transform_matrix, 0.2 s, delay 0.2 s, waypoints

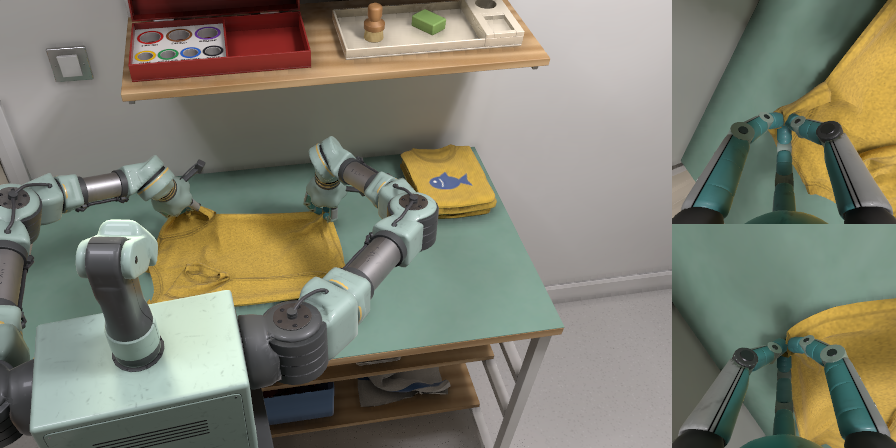R 623 -408 837, 32 -3 -95, -63 74 -24, 3, tips 0 -4 148, 10 8 146, -11 7 147. L 668 -79 886, 51 -22 -83, -52 -85 -9, 1, tips 0 9 147, 7 -4 148, -7 -4 148. Base. Camera -563 -117 1993, 69 -19 -70, -25 -97 1
right matrix: -0.708 -0.629 0.320 0.623 -0.672 0.739 -0.034 -0.408 -0.215 -0.239 -0.947 0.837; gripper: 0.003; thumb: 0.000 -0.004 0.148; index: 0.010 0.008 0.146; middle: -0.011 0.007 0.147
left matrix: 0.686 -0.519 0.509 0.668 -0.480 -0.849 -0.219 -0.079 0.546 -0.095 -0.832 0.886; gripper: 0.001; thumb: 0.000 0.009 0.147; index: 0.007 -0.004 0.148; middle: -0.007 -0.004 0.148
base: 0.000 0.000 0.000

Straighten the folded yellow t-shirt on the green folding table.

right matrix: -0.696 -0.615 0.371 0.613 -0.674 0.738 -0.039 -0.407 -0.250 -0.277 -0.928 0.837; gripper: 0.031; thumb: 0.000 0.023 0.128; index: -0.020 -0.011 0.121; middle: 0.021 -0.012 0.121
left matrix: 0.710 -0.522 0.473 0.649 -0.478 -0.850 -0.221 -0.078 0.518 -0.069 -0.853 0.889; gripper: 0.037; thumb: 0.000 -0.019 0.129; index: -0.026 0.015 0.118; middle: 0.027 0.016 0.118
